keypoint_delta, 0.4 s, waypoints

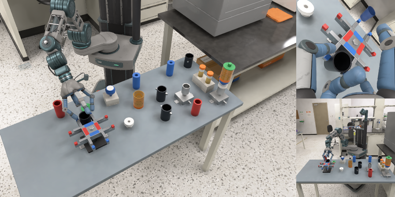R -258 923 775, 46 67 -58, -80 3 -60, 63, tips 0 -41 158, 93 0 158, 0 41 158, 24 0 99. Base. Camera 1055, 3 73 69, 100 -4 0

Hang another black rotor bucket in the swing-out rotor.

R602472596507501509505499497t500500500i500500500m500500500r500500500
